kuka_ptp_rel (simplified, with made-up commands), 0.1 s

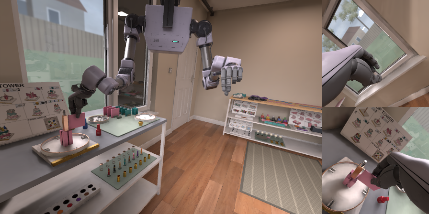R joints 16 1 73 -36 -105 111, 441 -386 152, 0 -4 -100, -44 -90 4, 0, tips 15 42 124, 21 55 125, 5 54 125, -12 43 56, -28 40 51. L joints -9 18 128 31 -47 -20, 502 260 332, 56 -10 -82, -72 42 -55, 16, tips 15 -31 125, 22 -62 125, 5 -62 125, -11 -40 66, -27 -38 60. Torso joints 667. Base. Camera 1096 26 390, -97 -3 -24, -5 100 8

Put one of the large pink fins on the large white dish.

R: PTP_REL {A1 0.02, A2 -0.03, A3 -1.50, A4 0.18, A5 1.20, A6 0.89}
L: GRIP(15.5)
